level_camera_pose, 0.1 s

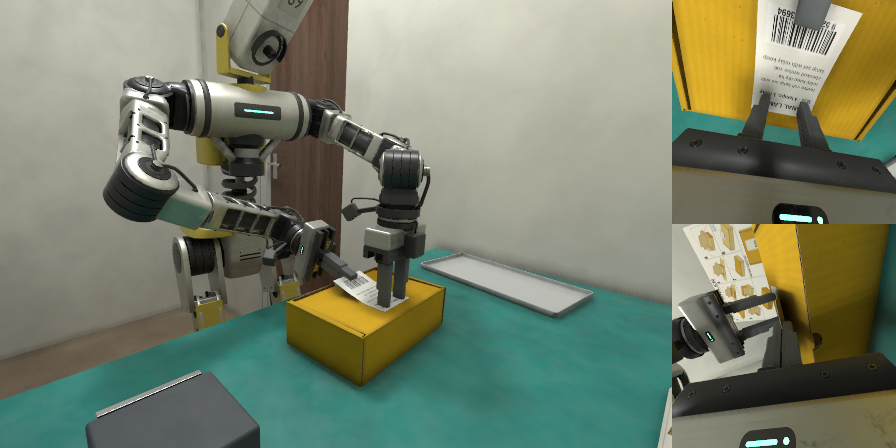R 31 233 604, 71 31 -64, -23 95 21, 0. L 101 240 542, 0 100 0, 67 0 74, 35. Base. Camera 1129, 1 22 98, 100 -3 0
R508558401571531436477595521000 L525560386500600500567500574035 B500500500

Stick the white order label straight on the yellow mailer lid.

R508558401571531436477595521015 L525561385500600500567500574035
